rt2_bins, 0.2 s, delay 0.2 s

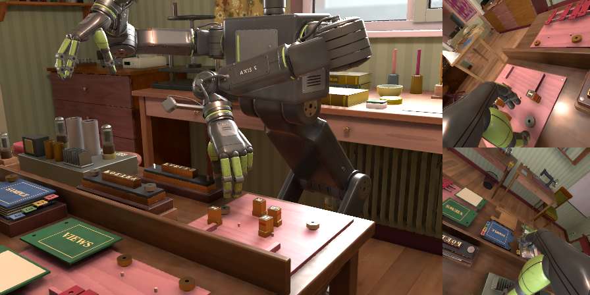R 562 -104 289, 0 0 -100, 100 0 0, 96, tips 15 -12 123, 21 106 124, 4 106 125, -13 107 122, -28 104 102. L 462 248 58, 0 0 -100, -36 -93 0, 50, tips 15 -14 124, 24 -80 126, 6 -79 125, -10 -40 66, -21 -39 60. Base. Camera 1055 902 375, -65 -72 -25, -74 67 -3

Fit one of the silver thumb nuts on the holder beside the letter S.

0 128 128 128 128 128 128 0 128 128 128 128 128 128 128 128 128 128 128 128 128 128 128 128 127 116 128 128 128 151 128 126 128 128 130 128 128 130 128 128 128 128 128 128 128 128 128 128
